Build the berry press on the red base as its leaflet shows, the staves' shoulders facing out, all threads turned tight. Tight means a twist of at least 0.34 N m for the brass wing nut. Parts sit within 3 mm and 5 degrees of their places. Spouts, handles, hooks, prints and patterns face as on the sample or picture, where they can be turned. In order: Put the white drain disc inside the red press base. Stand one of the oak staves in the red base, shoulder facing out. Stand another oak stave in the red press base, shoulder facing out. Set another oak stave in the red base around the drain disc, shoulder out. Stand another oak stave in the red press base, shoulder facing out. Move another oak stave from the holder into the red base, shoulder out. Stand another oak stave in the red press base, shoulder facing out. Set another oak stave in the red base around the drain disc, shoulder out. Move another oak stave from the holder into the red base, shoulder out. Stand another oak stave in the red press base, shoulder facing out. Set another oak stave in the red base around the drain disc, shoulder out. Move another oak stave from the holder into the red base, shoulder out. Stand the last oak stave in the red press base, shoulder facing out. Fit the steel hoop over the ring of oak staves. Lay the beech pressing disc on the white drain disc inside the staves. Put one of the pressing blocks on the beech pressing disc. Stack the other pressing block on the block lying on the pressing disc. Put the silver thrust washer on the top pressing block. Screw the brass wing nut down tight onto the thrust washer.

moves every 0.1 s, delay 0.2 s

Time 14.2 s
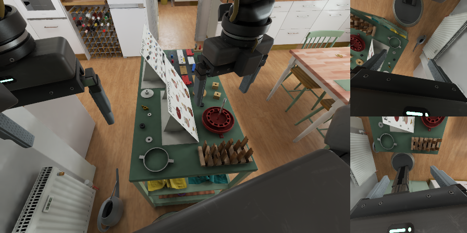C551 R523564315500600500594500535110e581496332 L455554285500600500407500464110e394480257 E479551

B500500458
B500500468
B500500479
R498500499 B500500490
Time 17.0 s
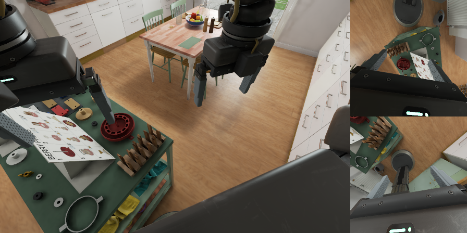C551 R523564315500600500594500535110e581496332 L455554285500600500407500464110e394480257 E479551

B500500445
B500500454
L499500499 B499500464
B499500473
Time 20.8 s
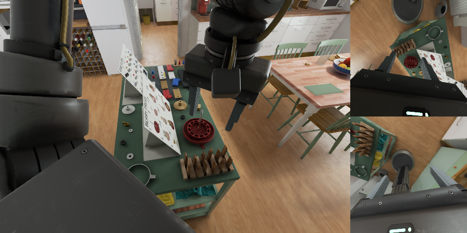C546 R581565251500600500578500438110e625497206 L512559304499600503412498547058e460482336 E538546

L468516544504479500500e462506505
L467515543505479500500e463505502
L467515543505479500500e466508503
L467515543505479499500e467507501
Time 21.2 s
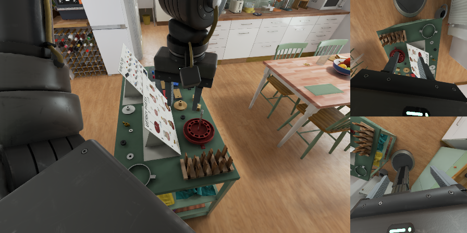C546 R581566251500600500578500438110e625497206 L499566323498600507402496519050e444485340 E538546

L468515543505479499500e469511503
L467515544506478499500e471517508
L468515544506479498500e473522511
L468516545506478498500e473519507
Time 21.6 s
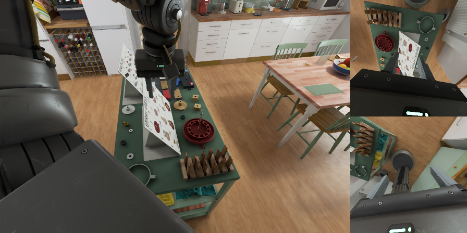C546 R581565251500600500578500438110e625497206 L485572341496599513401497487050e429489342 E538546

L468517544506478498500e475516503
L469519542507476497500e477519505
L471521539508474496500e480523508
L474523535508473496500
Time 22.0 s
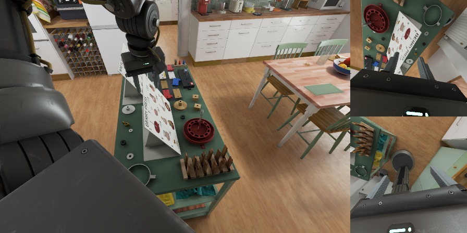C546 R581565251500600500578500438110e625497206 L471580359494598519410503456050e417498345 E538546

L476525532508473496500
L479525529508473495500
L482525526508473494500
L484526523509474494500
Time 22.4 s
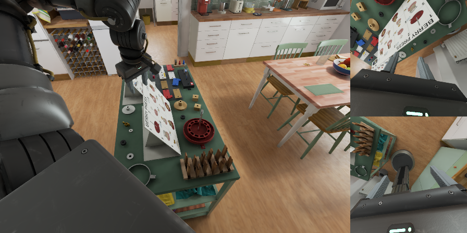C546 R581565251500600500578500438110e625497206 L460590374491596526434514426050e409509348 E538546

L484526521509474493500e491519505
L485526521509474492500
L486526520508475492500
L485527520508475492500
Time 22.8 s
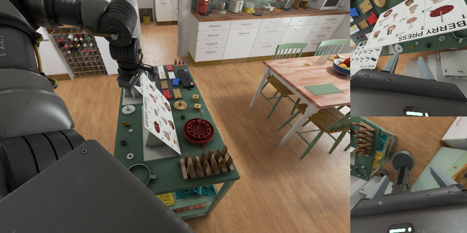C546 R581565251500600500578500438110e625497206 L453602383489594533469528409050e405518351 E538546

L485527520509475492500
L486527519509475491500
L486527519509475490500e491527503
L485526519509476490500e489532502
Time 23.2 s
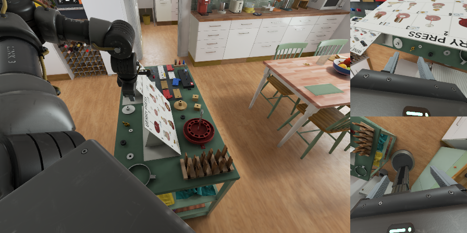C546 R581565251500600500578500438110e625497206 L447613392487591540508541409050e402527353 E538546

L485526519509477490500e489533501
L485527519510476489500e489530499
L485527519510476488500e489527497
L486526519510477488500e491525497
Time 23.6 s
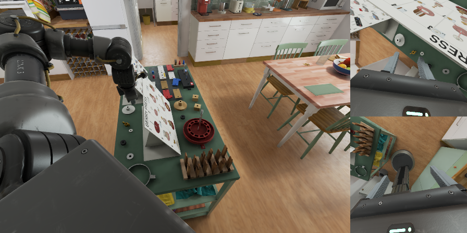C546 R581565251500600500578500438110e625497206 L440625400484587546545548424050e398540355 E538546

L486526519510477488500e493522497
L486526519510478487500e492521496
L486526519510478486500e492519496
L485527519510478486500e495517497
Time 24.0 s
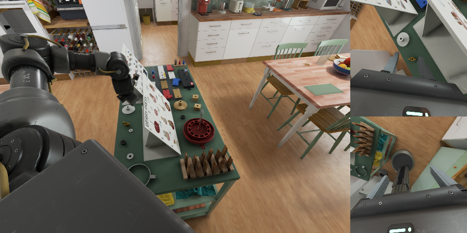C546 R581565251500600500578500438110e625497206 L434636408482583552575546453050e395550354 E538546

L486527520510478486500
L487526519510479486500
L487526519511479485500
L487526519511480484500
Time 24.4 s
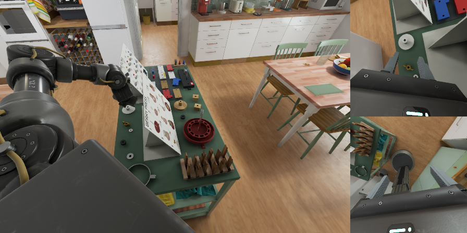C546 R581565251500600500578500438110e625497206 L427648417480579558594533487050e394557353 E538546

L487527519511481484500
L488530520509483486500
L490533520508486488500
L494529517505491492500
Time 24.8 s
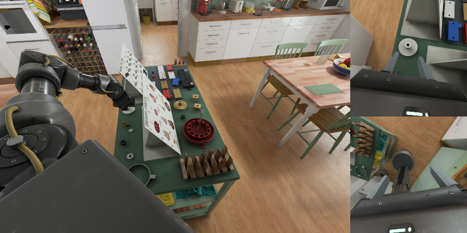C546 R581565251500600500578500438110e625497206 L421659425479574564597511520050e395562354 E538546

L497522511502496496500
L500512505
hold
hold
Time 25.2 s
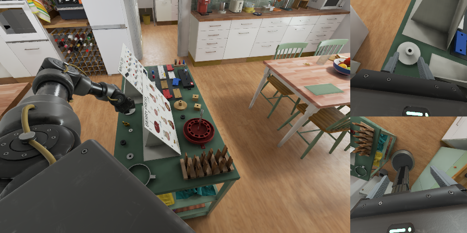C546 R581565251500600500578500438110e625497206 L417670431478572565595500532050e402569357 E538546

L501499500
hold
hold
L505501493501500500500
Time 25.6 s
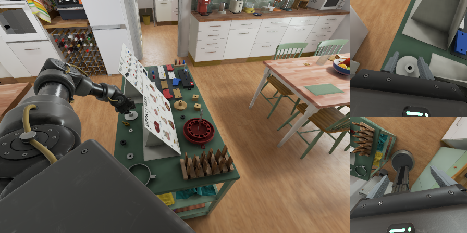C546 R581565251500600500578500438110e625497206 L418671431478572566595500531050e403570358 E538546

L509502486
L510502485
L509502488
hold
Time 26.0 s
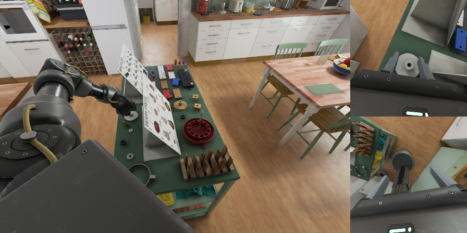C546 R581565251500600500578500438110e625497206 L420671427478572566595500531050e402570357 E538546

L502501498
hold
hold
L504500492
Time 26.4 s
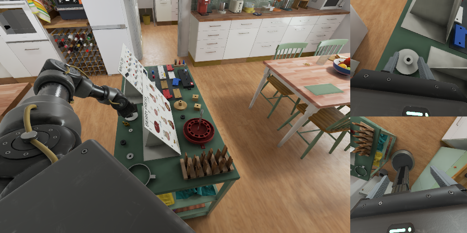C546 R581565251500600500578500438110e625497206 L422672425478572566595500531050e402570357 E538546

L507500484
L508500483
L507500487
L504500492
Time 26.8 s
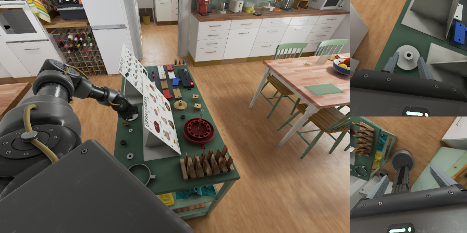C546 R581565251500600500578500438110e625497206 L424672421478572566595500531050e402570357 E538546

hold
hold
hold
L498506505
L497513511500501499500
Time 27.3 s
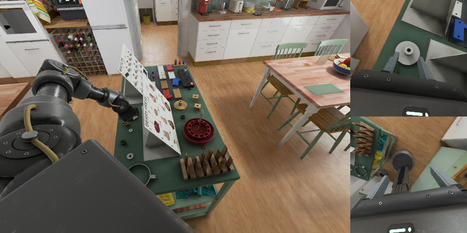C546 R581565251500600500578500438110e625497206 L425672418478572566595500531050e401570357 E538546

L496516515
L495516515
L495514512
L496510509
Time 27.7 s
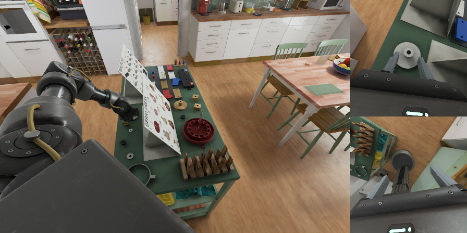C546 R581565251500600500578500438110e625497206 L424676423479572566595499531050e404573358 E538546

L499505505
hold
hold
hold
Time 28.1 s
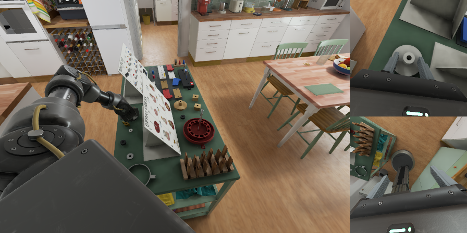C546 R581565251500600500578500438110e625497206 L423681427479572566595499530050e407576359 E538546

L499500500500500500460
L499500500500500500460
L500500500500500500460
L500500499500500500460
L500500499500500500469
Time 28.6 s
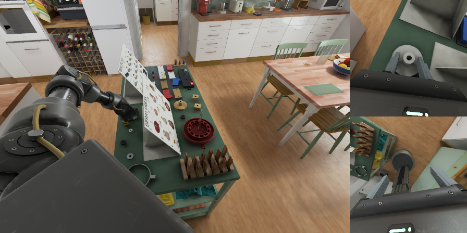C546 R581565251500600500578500438110e625497206 L423681427479572566595499530038e407576359 E538546

hold
L500498500
L500489500
L500477500
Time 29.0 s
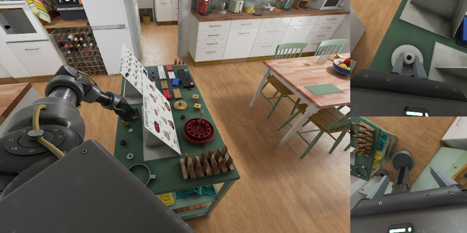C546 R581565251500600500578500438110e625497206 L423681426479572566595499530025e407576359 E538546

L501465500
L501456500
L503451499
L504447499
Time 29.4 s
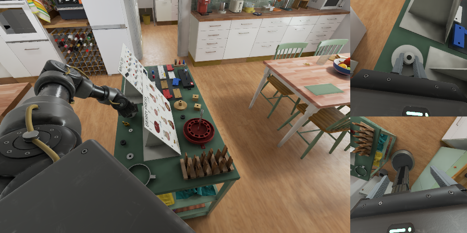C546 R581565251500600500578500438110e625497206 L423670426480572566595499530025e402571357 E538546

L505445500
L505444500
L505444500
L505444499e494483496
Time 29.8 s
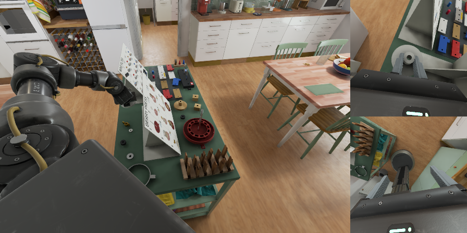C546 R581565251500600500578500438110e625497206 L424648426480572566595499530025e393562353 E538546

L506444499
L508445499
L515447497499502501500
L525452494499504501500
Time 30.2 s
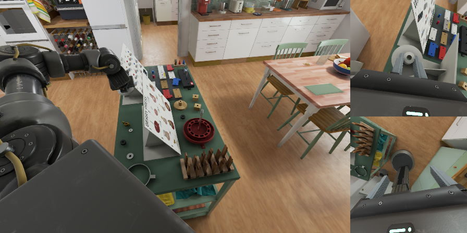C546 R581565251500600500578500438110e625497206 L427624426480572567595499530025e389555350 E538546

L538464490498508500500
L549477487498511500500e522481514
L555492486499512500500e525480515
L556502485499513500500e526480514
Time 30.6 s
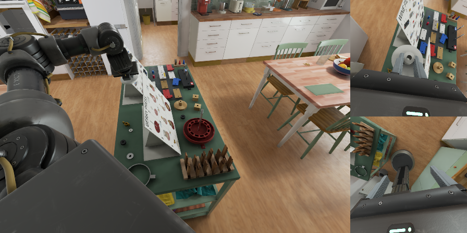C546 R581565251500600500578500438110e625497206 L439606422486573567598499522025e393550352 E538546

L555509483499513500500e528485514
L555510482500513499500e530490514
L554512481500512499500
L552512480500511499500
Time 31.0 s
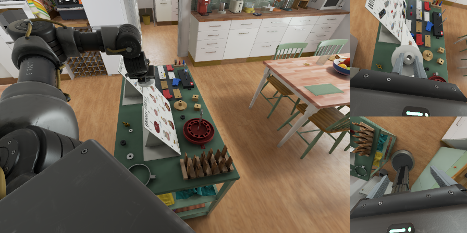C546 R581566251500600500578500438110e625497206 L462608416498574568600500503025e404543359 E538546

L552513478501509500500e541494514
L550514477501508500500e549490513
L549515476501506500500e552491511
L547516475501505500500
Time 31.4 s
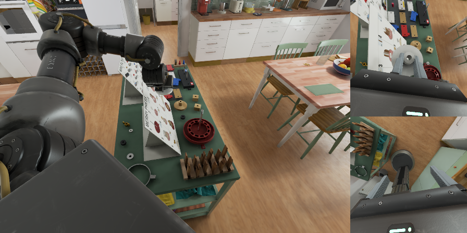C546 R581565251500600500578500438110e625497206 L485613407509573568599500488025e420540365 E538546

L543516477501504500500e553501506
L537516481500504500500e549498502
L528518487e540500500
L520518493e528506500
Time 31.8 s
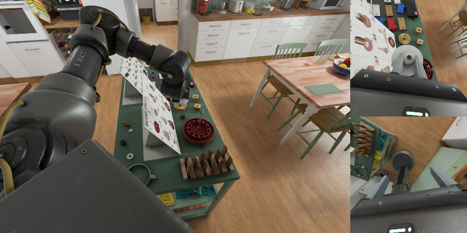C546 R581565251500600500578500438110e625497206 L504620397513572568598500481025e443539369 E538546

L512515497500501499500e517508500
L507510500e509506500
L502505500e501506501
L501501500500500500500
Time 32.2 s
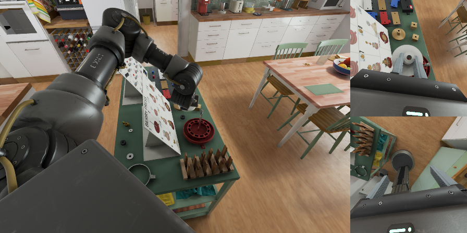C546 R581565251500600500578500438110e625497206 L511627394515572568598499479025e456540369 E538546

hold
hold
hold
hold
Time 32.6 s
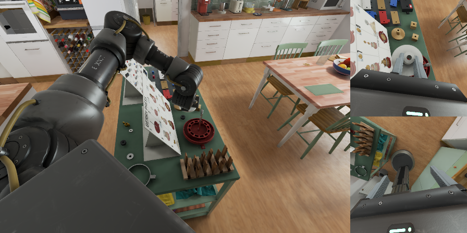C546 R581566251500600500578500438110e625497206 L512628395515572568598499479025e457542369 E538546

hold
hold
L508500498
L517500497
L524501496
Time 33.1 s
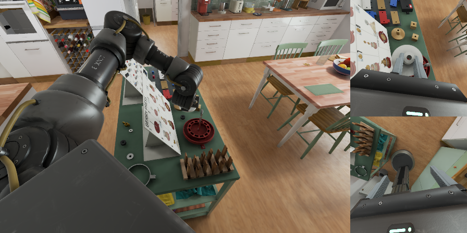C546 R581566251500600500578500438110e625497206 L512628395515572568598499479025e457542369 E538546

L526501496
L526501495
L524501495
L520502496
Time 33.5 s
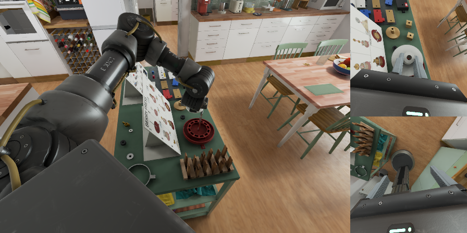C546 R581566251500600500578500438110e625497206 L522629393515572568598499479025e466543368 E538546

L516503497
L509505499
L503507500
L500508500
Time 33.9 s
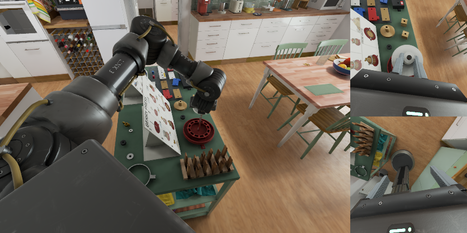C546 R581566251500600500578500438110e625497206 L531630392515572568598499479025e475544366 E538546

L499507500
L499504500e503499499
L500501499e503498499
L500500499
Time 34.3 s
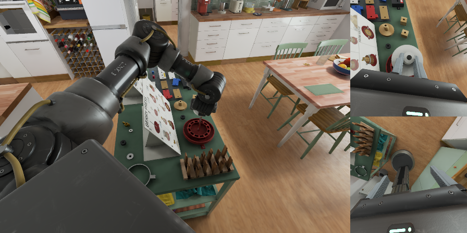C546 R581566251500600500578500438110e625497206 L531633392515572568598499479025e476546366 E538546

hold
L499501500
L499507500
L500516500
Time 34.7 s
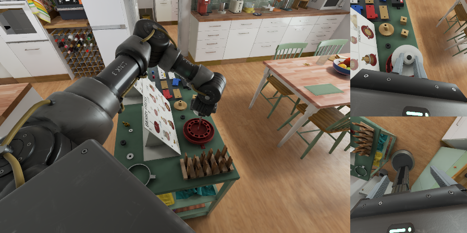C546 R581566251500600500578500438110e625497206 L531633392515572568598499479025e477546366 E538546

L500525500
L500530500
L500533500
L500534500
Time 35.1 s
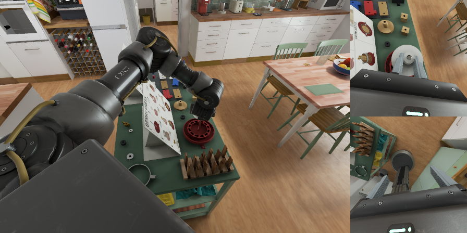C546 R581565251500600500578500438110e625497206 L531641392515572568598499479025e477551366 E538546

L500534500e499530498
L500534500e497530499
L500534500
L500533500
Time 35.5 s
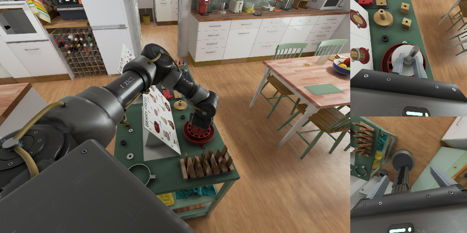C546 R581565251500600500578500438110e625497206 L531656392515572568598500479025e478562366 E538546

L500531500
L500528500e499522496
L500521500e496519497
L499514500e495514498
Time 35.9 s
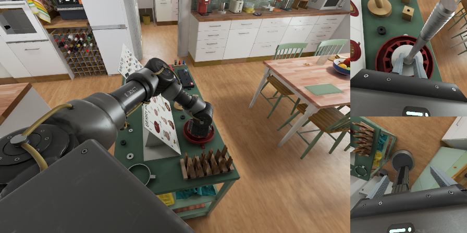C546 R581565251500600500578500438110e625497206 L531669392515572568598500479025e479573364 E538546

L499506500
hold
hold
hold
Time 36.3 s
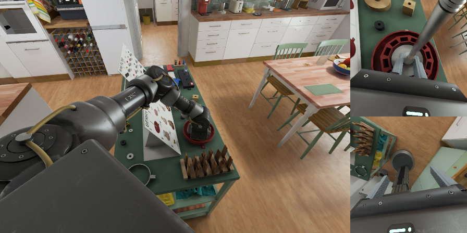C546 R581565251500600500578500438110e625497206 L531674392515572568598500479025e478579363 E538546

L500502500500500500525
hold
hold
hold
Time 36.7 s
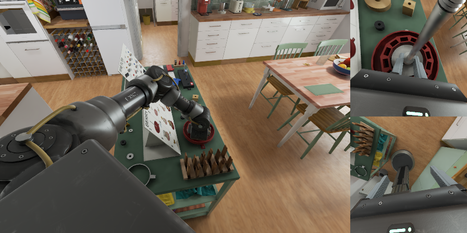C546 R581565251500600500578500438110e625497206 L531674392515572568598500479026e478579363 E538546

L500500501
hold
L499499499
L498494494
L498487488
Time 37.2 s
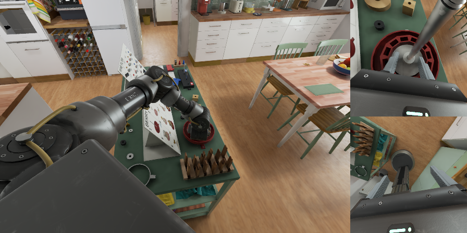C546 R581565251500600500578500438110e625497206 L531675392515572568598500479050e478579363 E538546

L496479480
L495473474
L495470471498499500500
L497470470496498499500e515481499
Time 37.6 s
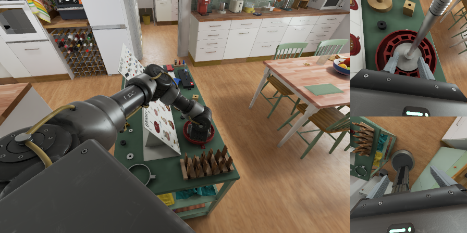C546 R581565251500600500578500438110e625497206 L530670387515572568598500479050e477577363 E538546

L501470467491496499500e524465498
L504469463486494500500e526452498
L506469461481492500500e521444497
L507469459479491500500e516441494
